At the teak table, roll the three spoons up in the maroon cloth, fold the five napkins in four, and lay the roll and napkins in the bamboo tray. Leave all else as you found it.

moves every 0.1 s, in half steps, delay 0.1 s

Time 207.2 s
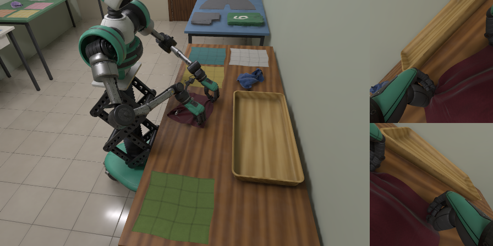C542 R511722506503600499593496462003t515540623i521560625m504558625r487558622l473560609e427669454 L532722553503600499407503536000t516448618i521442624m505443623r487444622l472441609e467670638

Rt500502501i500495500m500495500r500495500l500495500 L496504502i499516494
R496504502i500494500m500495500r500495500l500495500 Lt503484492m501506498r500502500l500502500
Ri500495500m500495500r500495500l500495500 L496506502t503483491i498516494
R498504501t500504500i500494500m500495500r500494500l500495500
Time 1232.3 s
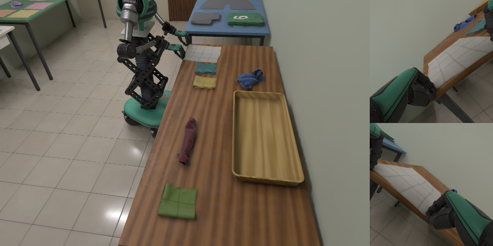C542 R487722696541591498591459497000t515539625i521551626m504554627r487548622l472551609e402674625 L497722752540591490412541522000t515460625i521448626m504446626r487452622l472449609e415661833

Rt500507499m500496498 Lt500494499i499504499m500502499
Rt502512496i499495498m501494498 Lt501487495i499509497m500505497
Rt503520491i499490496m501491497 Lt503476491i498514494m500509496
R499504498t504525488i498487494m501490496 Lt503473489i498517493m501510496
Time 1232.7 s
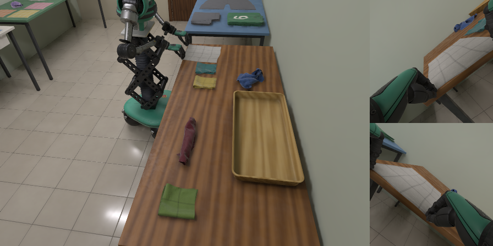C542 R487723696541591498591459497000t514542625i521548625m504553626r487547622l472549609e402674625 L497722752540591490412541522000t514457625i521449626m504448626r487453622l472451609e415661833

hold
Rt505522490i497489495 Li498516493
Ri496491496
hold
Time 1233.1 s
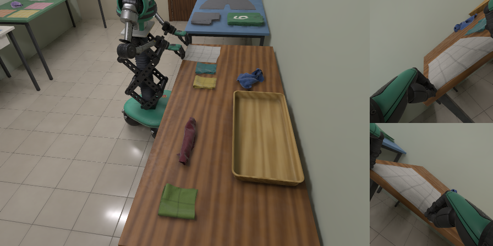C542 R487722696541591499591459497000t513546623i524545624m504552626r487547622l472549609e402674625 L497722752540591490412541522000t513455625i521450626m505449626r487453622l472451609e415661833

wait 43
L498504501
R497504499500500500500t504516493i498493496m501492496r500501500l500501500 Lt503481492i497513494m500508496l500499500
R496504500t503502498i498503500m500500498r500506500l500505500 L496502500t502495497i498504498m500501498r500495500l500495500
R493502499t503497501i499506501m500500499r500505500e503496496 L494502501500500500500t501501500i498501500m500502499r500497500l500497500
